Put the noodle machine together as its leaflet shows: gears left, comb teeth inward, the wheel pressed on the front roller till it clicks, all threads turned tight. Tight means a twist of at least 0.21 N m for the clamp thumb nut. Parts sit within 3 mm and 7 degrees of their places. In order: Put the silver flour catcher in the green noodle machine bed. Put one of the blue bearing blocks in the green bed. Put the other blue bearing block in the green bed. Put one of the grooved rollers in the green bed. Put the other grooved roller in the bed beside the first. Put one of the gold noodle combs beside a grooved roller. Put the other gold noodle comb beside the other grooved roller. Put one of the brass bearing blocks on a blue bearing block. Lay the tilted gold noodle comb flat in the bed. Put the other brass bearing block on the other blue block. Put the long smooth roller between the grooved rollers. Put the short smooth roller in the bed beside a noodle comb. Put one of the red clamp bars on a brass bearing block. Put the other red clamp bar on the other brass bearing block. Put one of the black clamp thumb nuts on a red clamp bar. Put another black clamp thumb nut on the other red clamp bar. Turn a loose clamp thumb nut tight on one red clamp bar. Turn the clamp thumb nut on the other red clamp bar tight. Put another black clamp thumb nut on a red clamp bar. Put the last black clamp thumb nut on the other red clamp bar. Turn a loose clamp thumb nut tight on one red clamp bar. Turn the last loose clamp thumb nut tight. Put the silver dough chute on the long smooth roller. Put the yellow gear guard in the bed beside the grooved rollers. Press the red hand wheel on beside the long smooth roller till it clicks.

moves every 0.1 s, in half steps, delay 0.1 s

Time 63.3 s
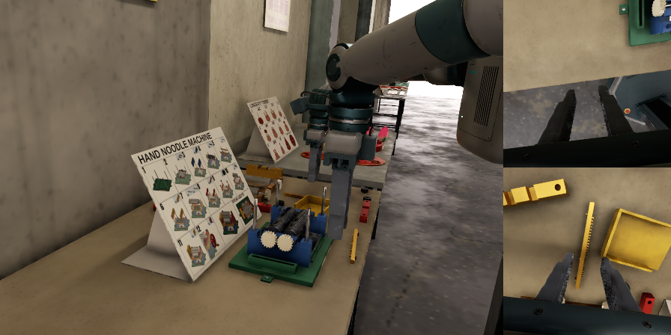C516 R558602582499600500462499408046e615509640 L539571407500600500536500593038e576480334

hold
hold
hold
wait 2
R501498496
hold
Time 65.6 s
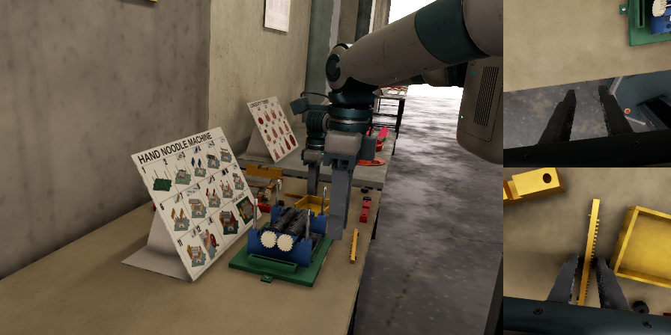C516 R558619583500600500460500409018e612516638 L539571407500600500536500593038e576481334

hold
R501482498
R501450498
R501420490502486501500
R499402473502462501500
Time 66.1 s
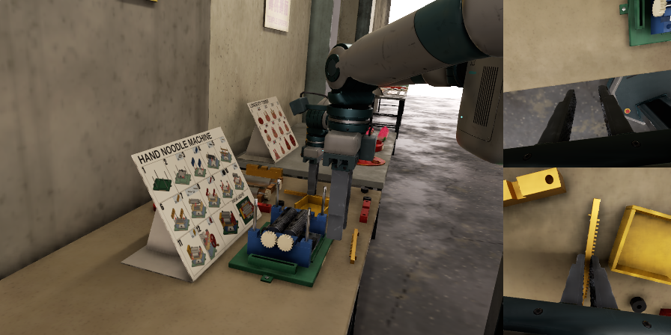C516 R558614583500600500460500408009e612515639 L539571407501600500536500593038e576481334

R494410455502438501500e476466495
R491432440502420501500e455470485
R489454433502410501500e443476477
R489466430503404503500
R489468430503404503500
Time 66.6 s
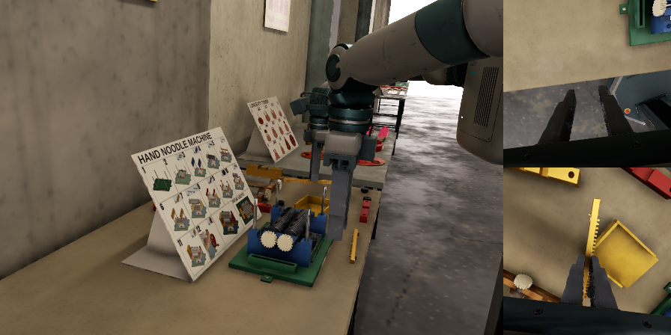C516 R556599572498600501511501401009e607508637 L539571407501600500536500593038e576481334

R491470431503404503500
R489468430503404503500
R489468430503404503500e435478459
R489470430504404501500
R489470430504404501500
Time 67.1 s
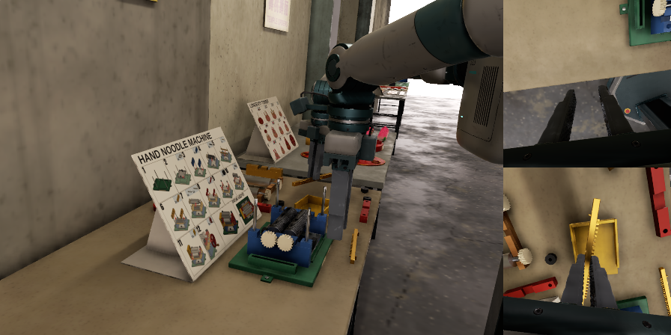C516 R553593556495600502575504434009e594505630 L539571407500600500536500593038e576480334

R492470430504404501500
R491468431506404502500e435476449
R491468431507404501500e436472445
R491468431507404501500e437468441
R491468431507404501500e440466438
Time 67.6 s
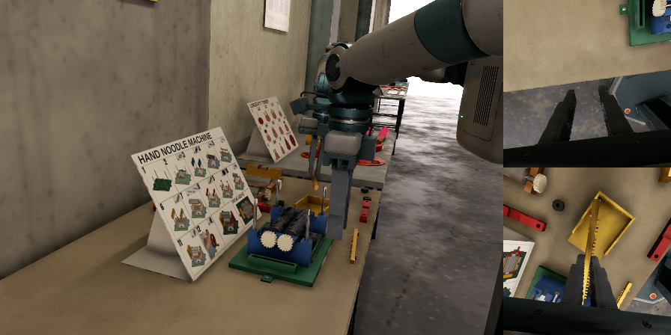C516 R551586541493600502600507502009e580500620 L539571407500600500536500593038e576480334

R491468431507404501500
R491468431507404501500
R491470431510406501500
R491470431510406501500
R489468430510404501500e452466424
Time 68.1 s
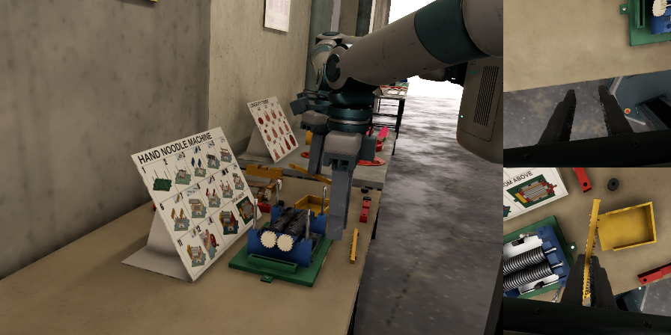C516 R548580526491600503573504568009e568493607 L539571407500600500536500593038e576480334

R488468431510404501500e458464429
R489468433511404499500e461464429
R492468433511404499500e463470426
R492468433511404499500e468468427
R491470431513404500500
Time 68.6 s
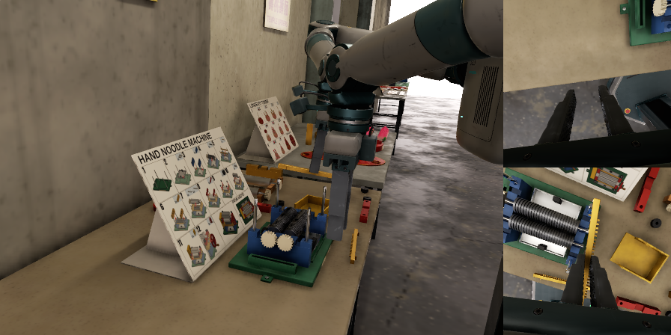C516 R545574511489599504509496600009e558485591 L539571407500600500536500593038e577480334

R489470433513404500500
R489468433514406499500
R489468433514406499500
R491470431514404499500
R492474433514404499500e483476427
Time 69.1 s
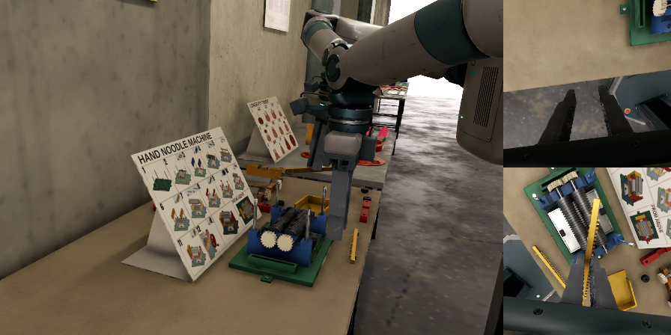C516 R542568495486599506441487580009e552479575 L539571407500600500536500593038e577481334

R493502441514414499500
R495552454511434499500
R498590472506458500500
R498598487502478501500
R500586497
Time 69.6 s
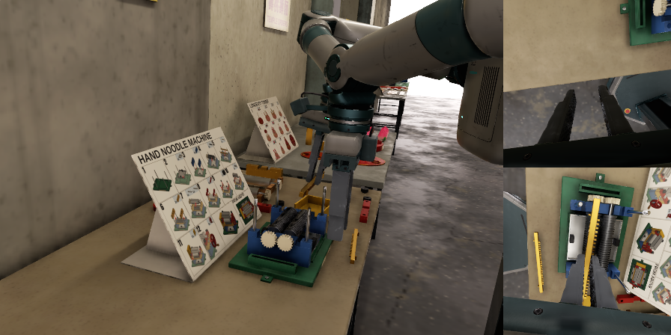C516 R541576484484599507409483538009e548481561 L539571407500600500536500593038e576480334

R503576503
R504570501
R504566501
R503552503
R503530503
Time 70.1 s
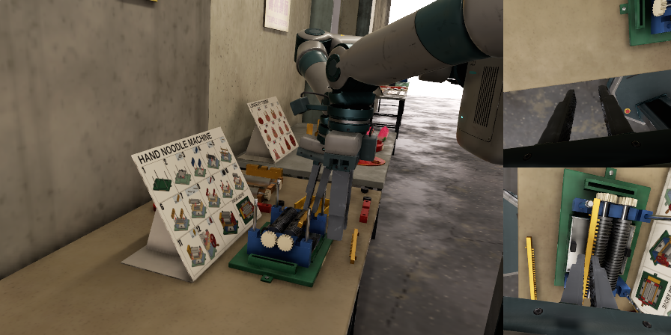C516 R540593484484598506408482536009e546494559 L539571407500600500536500593038e576480334

hold
hold
hold
hold
R502496501501500498500
R502502501
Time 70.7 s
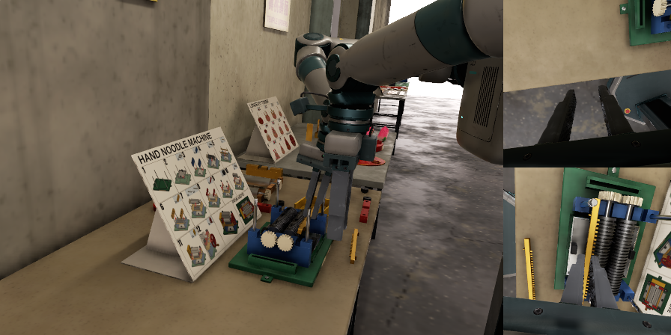C516 R541596484484598506408482536009e546497559 L539571407500600500536500593038e576480334

R501510498
R501520498
R501526498
R503522500
hold
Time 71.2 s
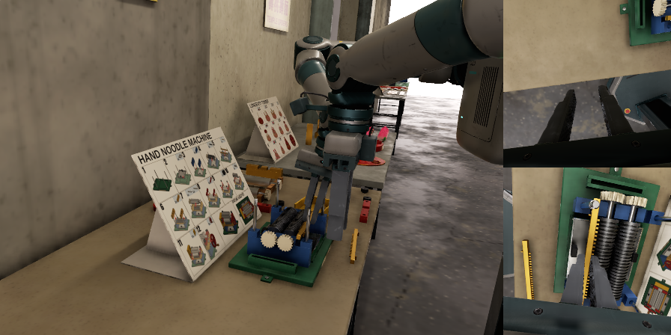C516 R540599484484599507408483536009e546500558 L539571407500600500536500593038e576480334

R503506503
hold
hold
R502498501500500500500
hold
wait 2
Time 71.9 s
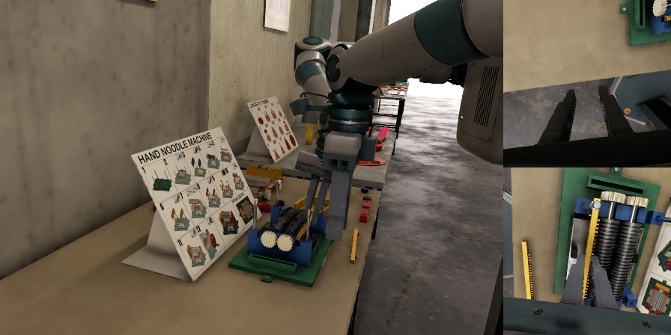C516 R540600484484598506408483536009e545500557 L539571407501600500536500593038e576481334

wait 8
R502498501500500500510 L503498503500500500492
R503502503500500500505
R503504503
R505506504
L502498501
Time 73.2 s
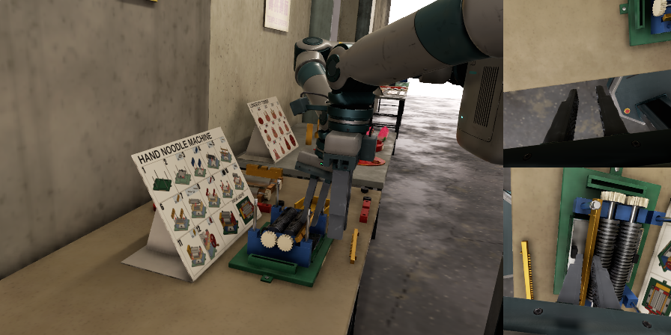C516 R540600484484598507408483536014e545501557 L539571407501600500536499593030e576480334

hold
hold
R502496501
R502492501 L503498505500498500500
R502470501 L513506527500488500500
R503442503 L524514555500474500500
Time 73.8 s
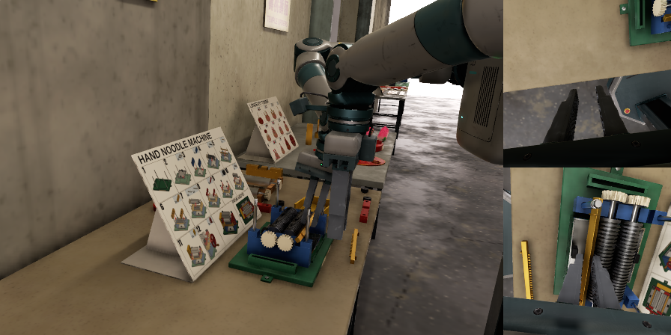C516 R540600484484598507408483536014e545501558 L539571407501600500536499593030e576480334

R503404505498506499500 L538526591499456502500
R504382514495514496500 L550534617499442502500e403492588
R508392549495524493500 L557540633500434500500e390498609
R514422591494528492500 L558542638500430500500e387508625
R518454623494532492500 L559542640501430498500e392522634
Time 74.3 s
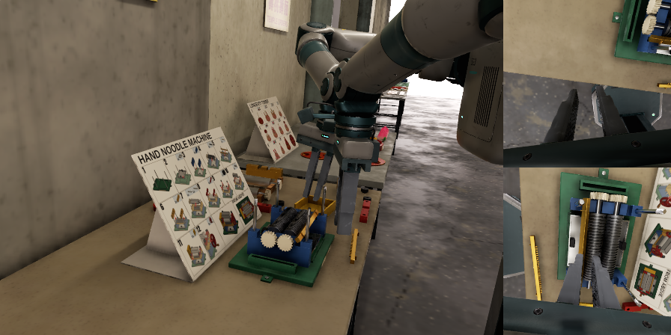C516 R541582486486599506411485543014e547488563 L547577426500600499504501600030e560479349

R517472639494532492500 L559542640503430500500e400532646
R519480643494530492500 L560542639502430501500
R521482645494530492500 L560542639502430501500
R521484645495530493500e588500640 L560542639503430500500
R519484643497530492500e595500629 L558542638503430500500
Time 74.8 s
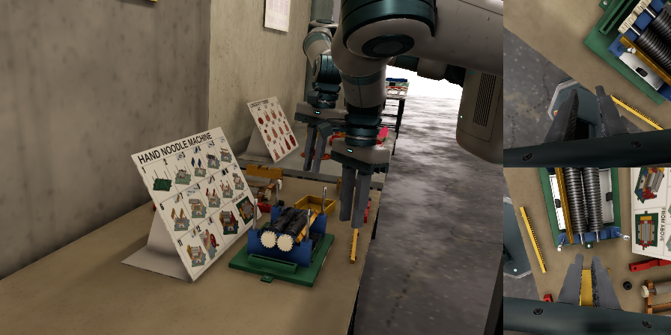C516 R544574515493600503422492563014e560485594 L559587456500600499453501588030e538486382

R519484643497530492500e602498620 L558542638503430500500
R517484639497528492500e606504610 L560542636502430501500
R518486623498526493500e598506592 L558542635502430501500
R514488600498522493500e577506564 L557540633502430501500
R510492562 L550536617503438500500
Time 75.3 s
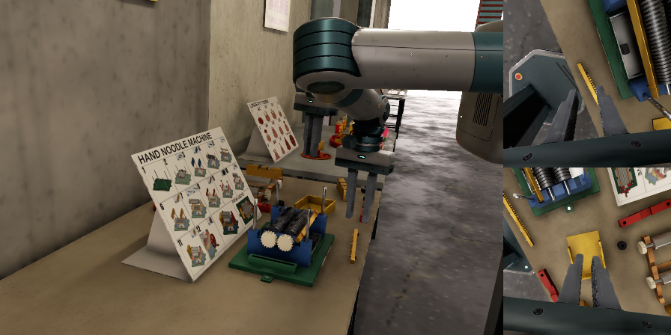C516 R548571546498600500438499578014e583485621 L571597486500600499415501552030e530501418

L542530595502450501500
R502496504 L527518558502468501500
L513508527
hold
L503500500503500500500
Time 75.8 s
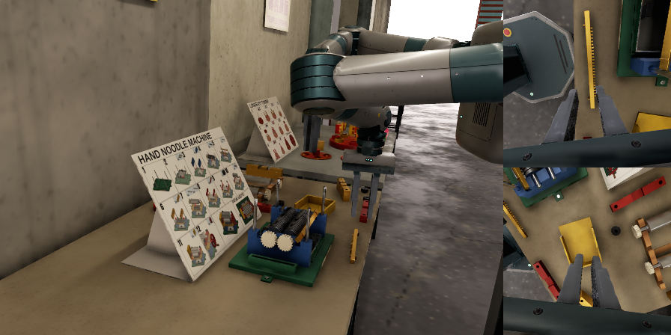C516 R549570554501600500442501582014e590485626 L579603505500600499402500521030e532512439

hold
L501500496
L495510485500504500500
L488526471500506500500e496508470
L478548455500510500500e496522452
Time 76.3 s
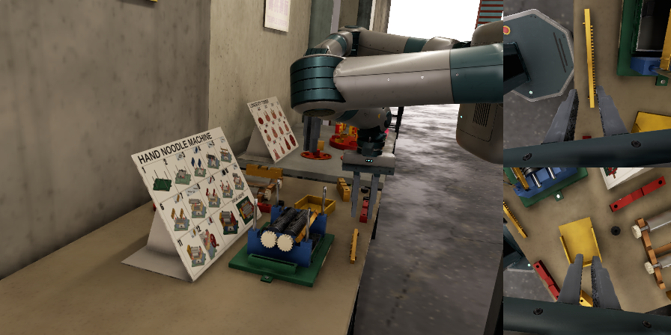C516 R549570554501600500442501582014e590485626 L579603505500600500402500521030e532513438

L473564445503514500500e498530441
L478570455
L489564472
L498544490500502500500
hold
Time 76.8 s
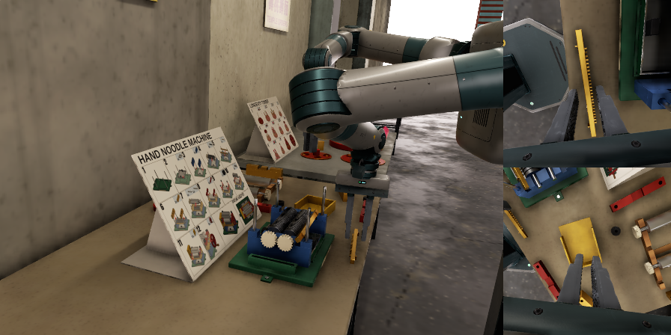C516 R548570554501600500442501582014e590485626 L574616496501600501404500528030e532519428

hold
hold
hold
R503498497500500500530 L503498497500500500470
hold
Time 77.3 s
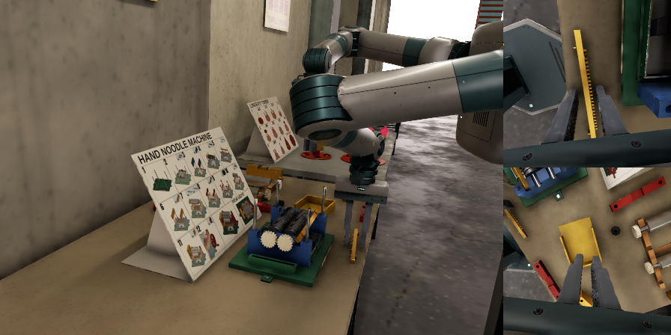C516 R549570554501600500442501582014e590485626 L574619496501600500404500528030e532521428

L501498498
hold
R500500500502502501500 L501496498
R492506525502510501500 L500470500
R482516558502518504500 L497440503500494500500
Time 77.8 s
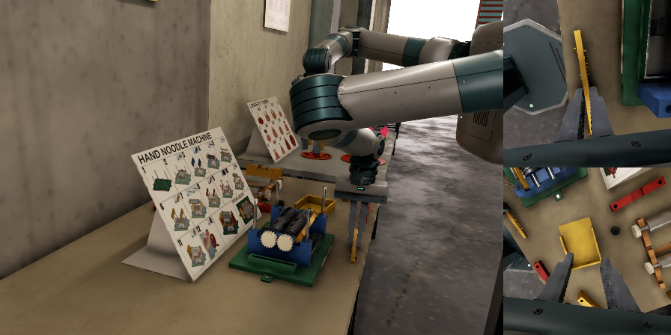C516 R548571555500600500443500582044e590485626 L574619496501600500404501528009e532521428

R470528599502530507500 L481420528500470500500e492448509
R463538626502538510500 L462420560498440499500e496458526
R458542643502542510500 L445426585495416496500e500470543
R456544649502544510500 L436432593495406496500e502476547
R453542650504544511500 L434436591495404496500e504474551
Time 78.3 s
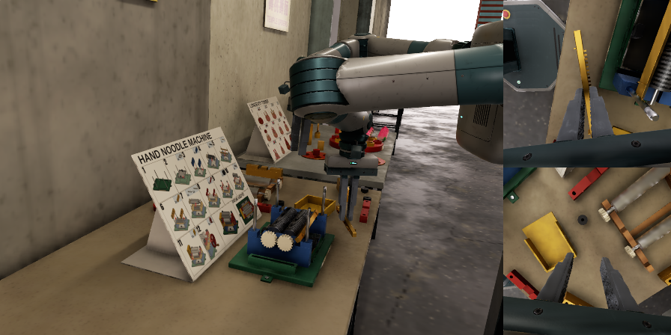C516 R541578578496600501465498594044e602490634 L567603506502600499400502492009e531513432

R454542648502546513500 L436436587496404499500e507478556
R453540647502546513500 L438436576496404499500e507474551
R454542648501546514500 L438436566494404500500
R454542648500544513500e523522510 L438436547493404499500
R453542650498544514500e512520505 L439436531493404499500
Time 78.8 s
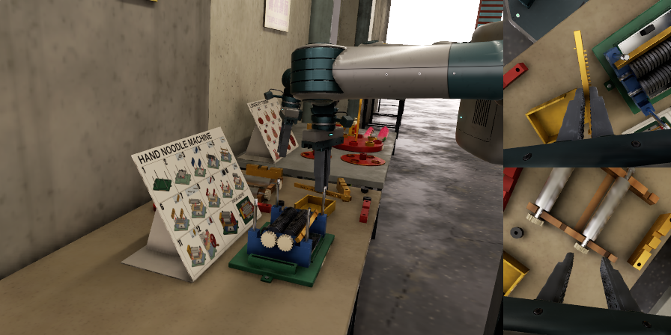C516 R531588611489599504499496600044e613496640 L553590524506600497432502427009e533507443

R451540648498544514500 L438436510491404498500
R454540645498544514500 L440436493490404499500
R459534631500540513500 L441436473490404499500
R465528607501532511500 L443434459489404501500
R478516568501520508500 L444436439487404500500
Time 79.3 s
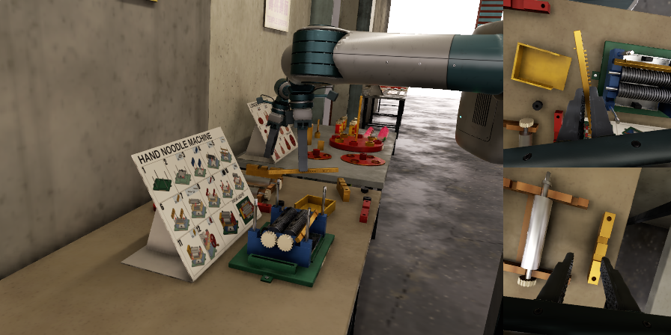C516 R521598643482598506530500595044e614501640 L539577525510599496498496400009e532499443

L443436422487404500500
L445436410486406501500
L446438400486406501500
R500496497 L446462398484406500500
L447494399484408500500
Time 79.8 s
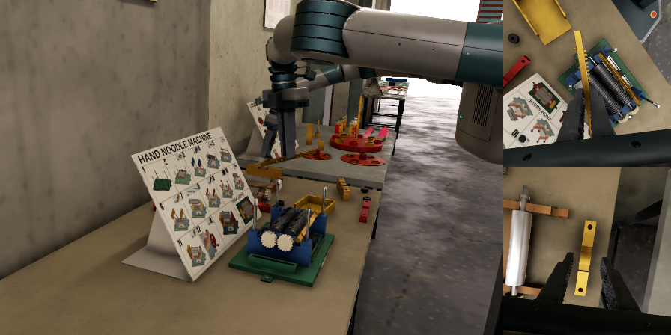C516 R519599649480598507536500593044e613503640 L526563507513599494565487425009e531489429

L457548415484424500500
L470592440489446501500
L485610466494470500500
L495600485
L500582494499496502500
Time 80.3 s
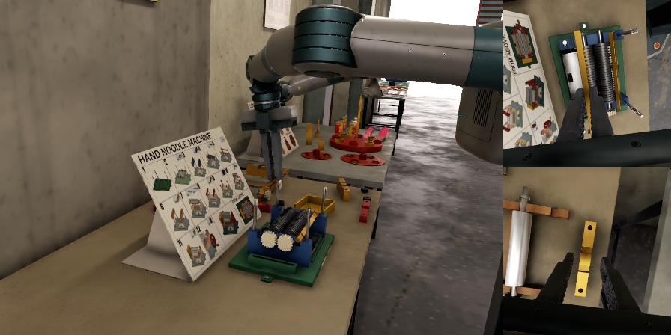C516 R518599649480598507536500593044e613503640 L518578493517598493591482463009e530494417

L503572497
L503568497
L503564497
L503544497
L501522498
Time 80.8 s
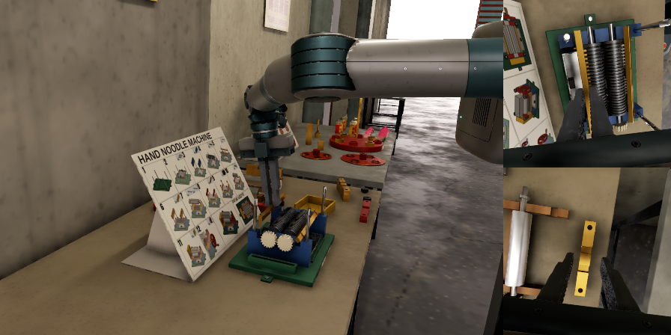C516 R519599649480598507536500593044e613503640 L518594493517598492591482464009e530504418

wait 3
L503496497
hold
R503496497
R502496494
hold
